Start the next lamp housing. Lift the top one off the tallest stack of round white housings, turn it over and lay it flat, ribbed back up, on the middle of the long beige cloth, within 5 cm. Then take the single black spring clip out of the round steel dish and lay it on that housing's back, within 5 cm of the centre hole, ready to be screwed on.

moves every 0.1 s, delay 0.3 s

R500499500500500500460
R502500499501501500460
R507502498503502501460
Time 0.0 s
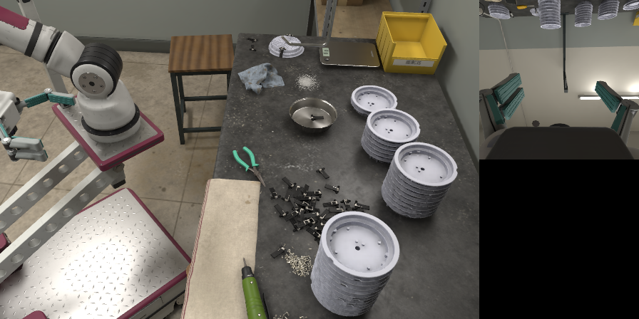C546 R421621385599507489511498599120e325599470

R515505496506503501460
R524508495509505502460
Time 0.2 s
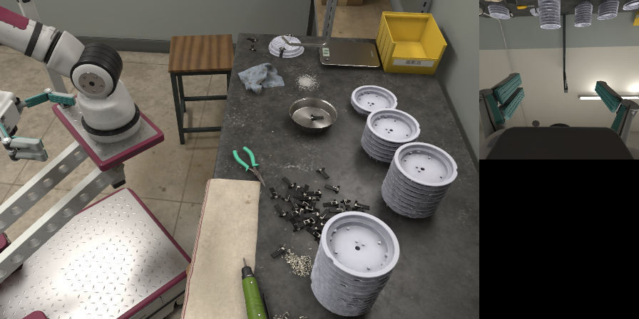C546 R421621385599507489511498599117e325599470

R532511494513508502460
R538513493515509503468
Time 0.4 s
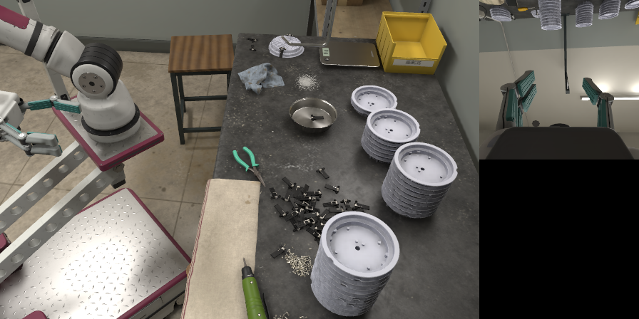C546 R423622384599508487513495599074e326598469

R541513492516510504500
R542513492516511504500
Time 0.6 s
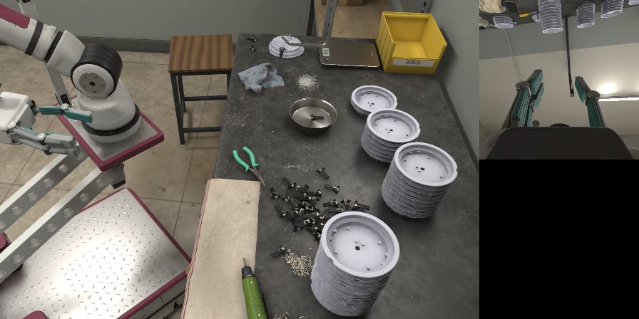C546 R429624383598510484518487598047e328596468

R541513492516511504500
R543513492516511504500
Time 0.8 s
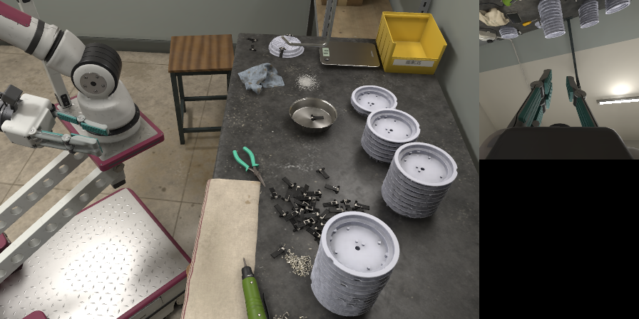C546 R437627382597515479524476594026e331592465

R543513493516511504500
R543512493516511504500
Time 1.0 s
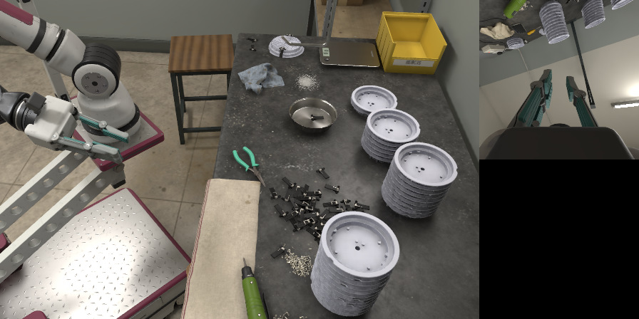C546 R446631380594521473532466588026e336588461

R543511492515511504500
R542511492515511504500
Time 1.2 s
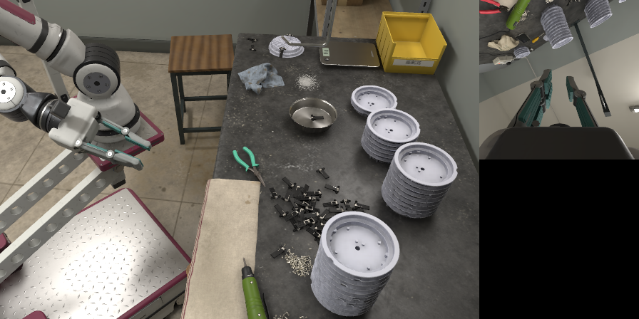C546 R456634378591527469540457581026e341585456

R542511494515512504500
R543511494516512504500e514526443
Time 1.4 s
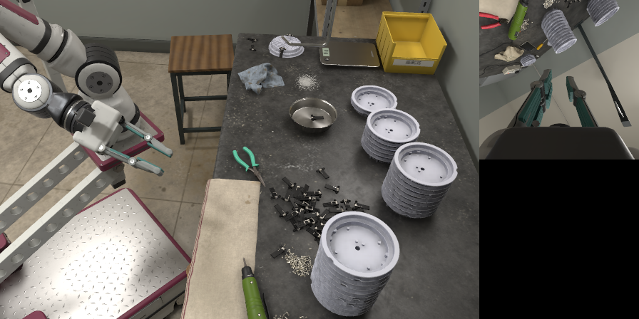C546 R465637377588534466547449572026e347583450

R541510493516512503500e534506459
R542510494515512504500e548491472
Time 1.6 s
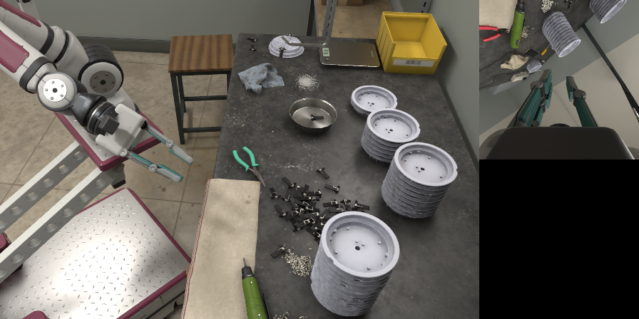C546 R472639376585538464553445565026e352582442

R540509494514512504500
R541509494514512504500
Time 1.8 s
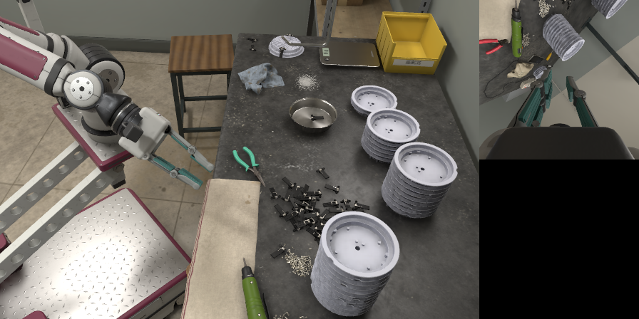C546 R484642374579547462561439550026e354589429

R539509494514512504500
R538509495514513503500
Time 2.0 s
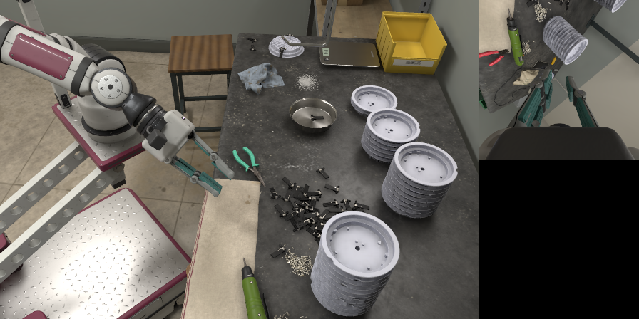C546 R490644373576552460565436541026e364587423

R536509495514513503500
R537508495514513503500
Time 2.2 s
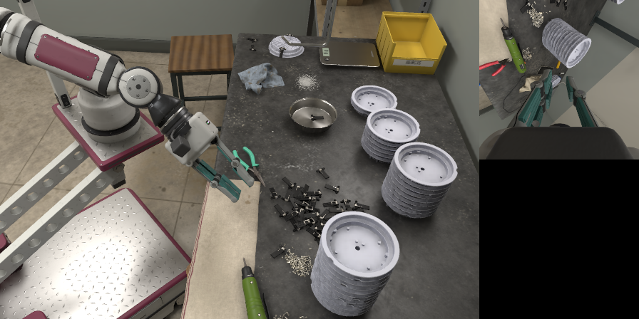C546 R501647371569561460572435524026e375586418

R535508495514513503500
R533508496513513503500
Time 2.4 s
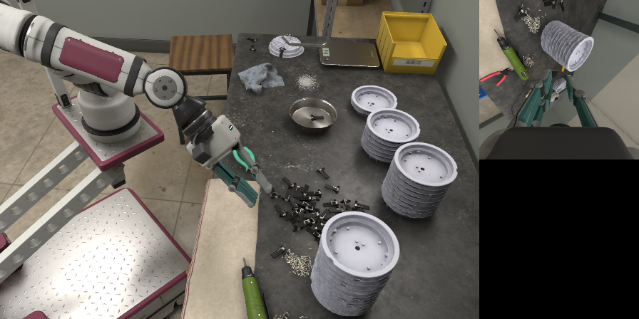C546 R510650370563566461575435510026e385586414

R531509496513513503500
R530508496514513503500
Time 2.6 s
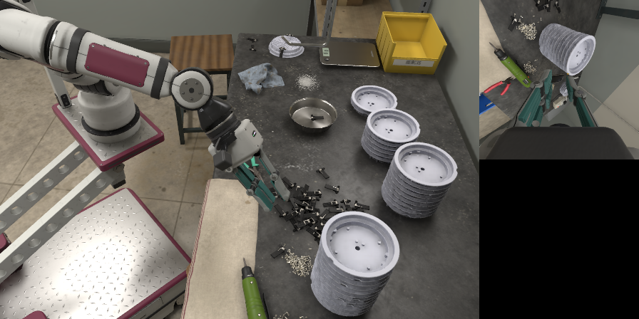C546 R518652369558572463577436496026e396588410

R527507496513512502500
R522506497511511502500
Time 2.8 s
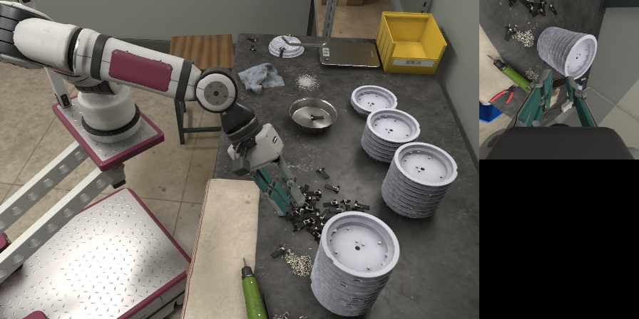C546 R525654368553577465578439482026e405591407

R516504499508508501500
R510502499505505501500
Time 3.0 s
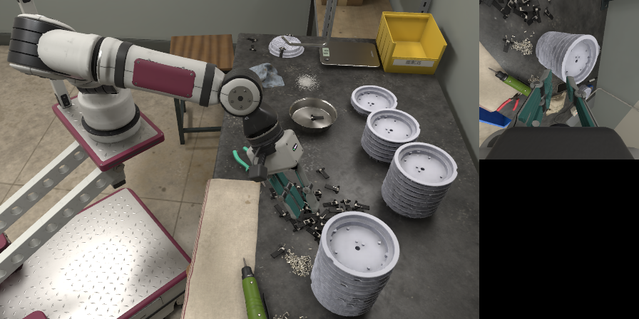C546 R531657367547582469577444468026e415595404

R504500499502503500500
hold
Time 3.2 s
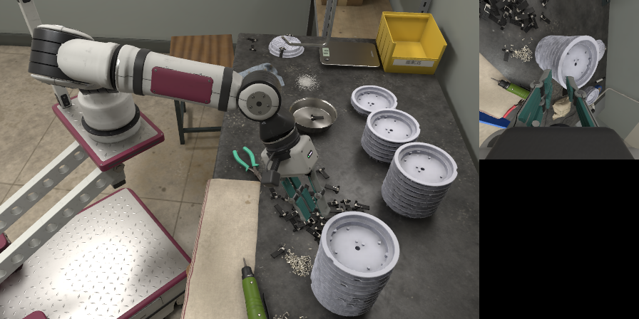C546 R536658367544586472575448458026e422599403

hold
R499498500500500500500
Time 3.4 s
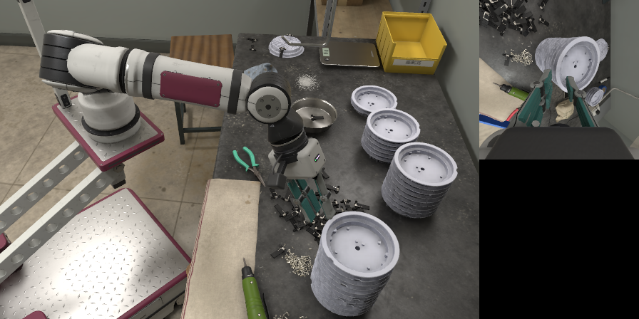C546 R538659367542587474574450455026e426601402

hold
R499499500
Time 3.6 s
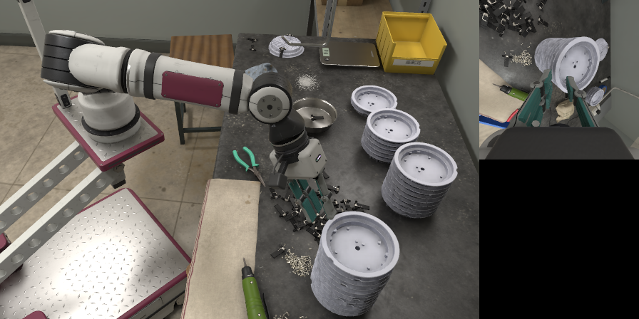C546 R538659367542587473573450454026e427601402

R499501500
R501504500
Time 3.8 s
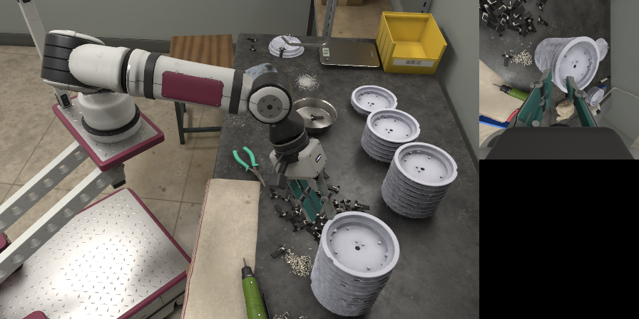C546 R538659367542587473573450454026e427601402

R503508499
R503511499
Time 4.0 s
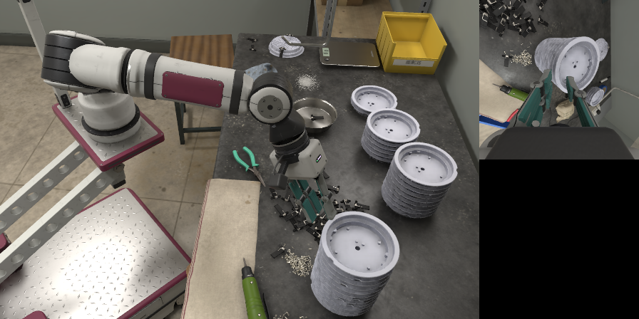C546 R538659366542587473573450454026e427601402

R503510499
R503508499
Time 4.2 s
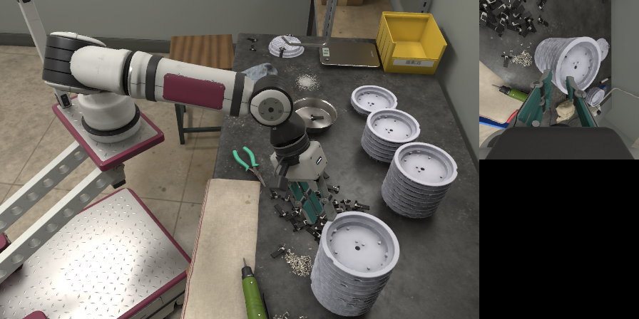C546 R539660366542587473573450454026e427602402

R503507498
R503506498
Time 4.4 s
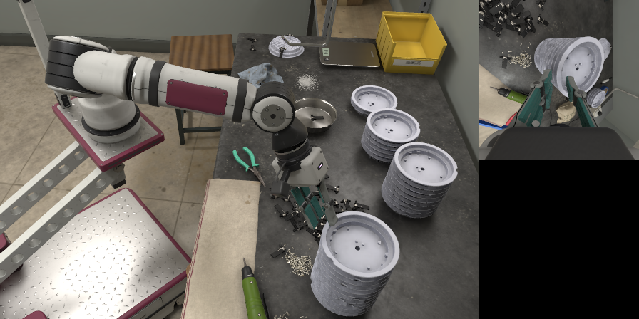C546 R540664366542587473573450454026e428603401

R502503498
R500501499
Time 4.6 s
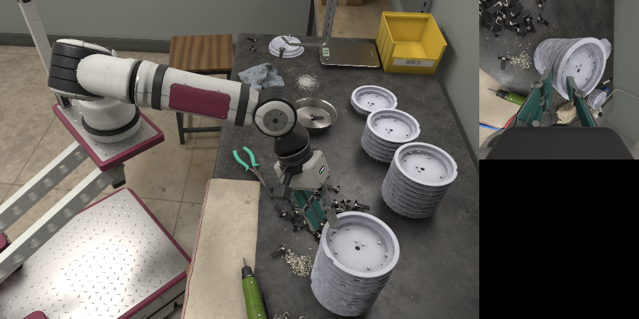C546 R541666366542587473573450454026e429604401

hold
hold
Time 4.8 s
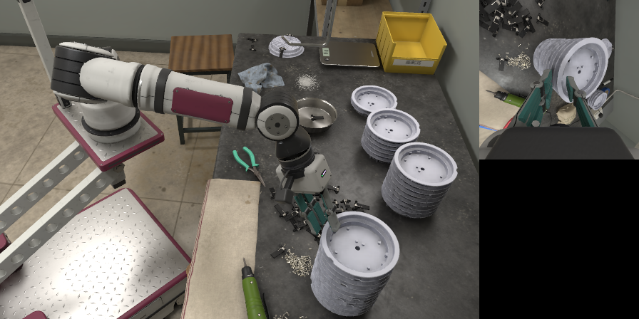C546 R542667365542587473573450454026e430605400

R499497500500500500474
hold
